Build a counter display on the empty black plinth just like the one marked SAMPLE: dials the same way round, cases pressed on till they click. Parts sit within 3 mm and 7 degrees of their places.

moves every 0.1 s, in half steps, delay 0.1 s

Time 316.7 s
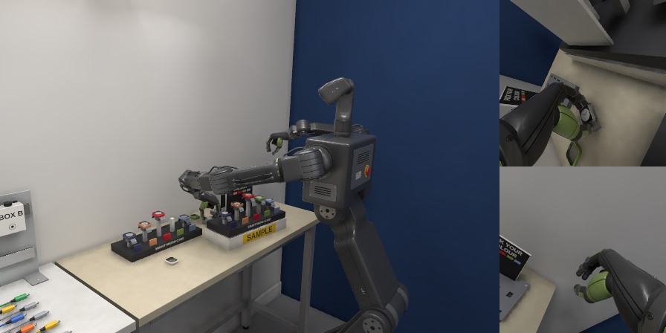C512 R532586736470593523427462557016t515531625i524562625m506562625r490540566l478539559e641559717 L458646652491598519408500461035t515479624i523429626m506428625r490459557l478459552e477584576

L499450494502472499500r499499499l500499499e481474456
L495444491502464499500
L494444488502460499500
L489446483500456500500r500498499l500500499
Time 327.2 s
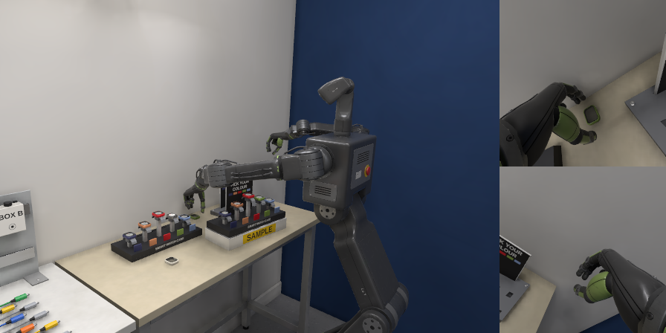C512 R532586736470593523427462557016t515531625i524562625m506562625r490540566l478539559e641559717 L441646668505600507578500437068t515495625i524411626m506411626r490460566l478461560e476580576

L499514498
L501506497
hold
hold
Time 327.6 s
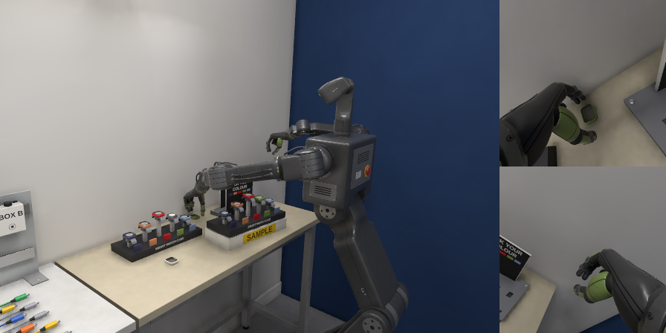C512 R532586736470593523427462557016t515531625i524562625m506562625r490540566l478539559e641559717 L441648668505600507578500438068t515495625i524411626m506411626r490460566l478461560e477581576

hold
L501498497
L500498496
hold
hold
L501498497
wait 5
L497506499502502499500
L494514501
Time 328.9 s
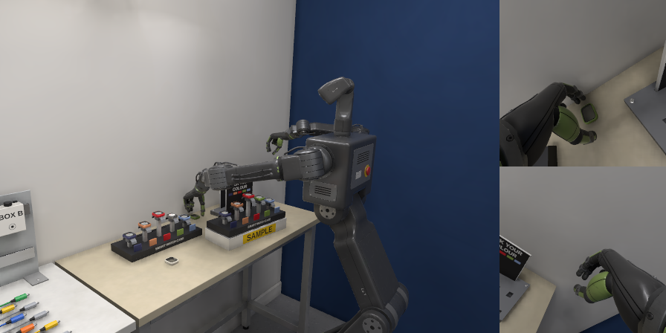C512 R532586736470593523427462557016t515531625i524562625m506562625r490540566l478539559e641559717 L441648668505600507578500437068t515495625i524411626m506411626r490460566l478461560e477581576

L495518498
L499518498
L501518497
L503512496
